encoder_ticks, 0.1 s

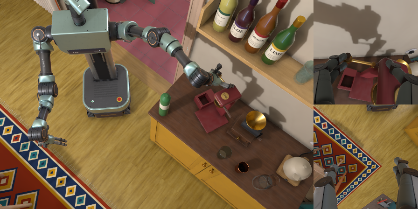R joints 58 0 57 0 -115 -90, 654 -241 841, 0 0 -100, 0 100 0, 126, tips 0 -75 146, 12 74 147, -12 74 147. L joints -41 144 39 -76 86 12, 472 749 1191, -24 73 -64, 82 51 27, 91, tips 0 57 145, 12 -52 147, -12 -52 146. Torso joints 564. Camera 1045 302 2383, -36 6 -93, 9 100 3
2707,2048,2698,2047,739,1024,126,0,-75,146,12,74,147,-12,74,147,1586,3683,2491,1183,3025,2181,91,0,57,145,12,-52,147,-12,-52,146,564

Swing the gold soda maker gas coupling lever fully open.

2715,2044,2681,2043,745,1025,126,0,-75,146,12,74,147,-12,74,147,1517,3687,2417,1239,3041,2101,76,0,43,147,12,-52,147,-12,-52,147,563
